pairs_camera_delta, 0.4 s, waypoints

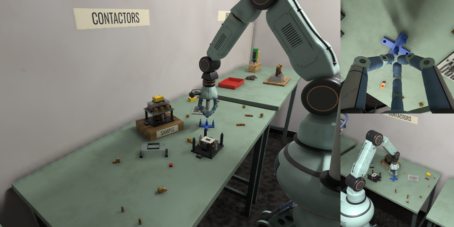R 186 4 1071, 3 91 41, 17 -40 90, 7, tips 0 -15 144, 8 5 142, -9 5 142. Base. Camera 512, -3 -91 -41

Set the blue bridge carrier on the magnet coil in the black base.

position x=+0 y=+0 z=-1 rotation rx=+0.2 ry=-0.1 rz=+0.0 grip=+17 thumb thumb_x=+0 thumb_y=-5 thumb_z=+3 index index_x=+10 index_y=+6 index_z=+4 middle middle_x=-9 middle_y=+5 middle_z=+4 | base forward=+0 left=+0 turn_left=+0.0
